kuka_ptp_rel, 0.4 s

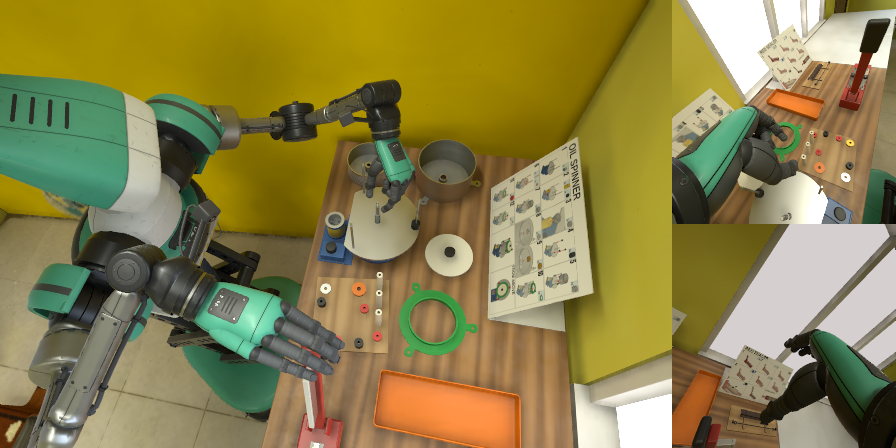R joints 133 63 -80 123 -113 93 -116, 452 -219 571, 49 -9 -87, 85 -15 50, 96, tips 15 -12 123, 21 106 124, 4 106 125, -13 107 122, -28 104 102. L joints 57 36 -19 97 83 -98 8, 492 155 349, -27 -32 -91, -76 65 0, 19, tips 15 -23 124, 15 -71 125, 6 -44 74, -10 -40 66, -21 -39 60. Torso joints 288. Base. Camera 574 -343 1129, -18 47 -86, 97 22 -8

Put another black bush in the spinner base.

L: PTP_REL {A1 -15.06, A2 2.91, A3 -2.26, A4 17.38, A5 -7.85, A6 10.59, A7 10.12}
L: GRIP(19.2)
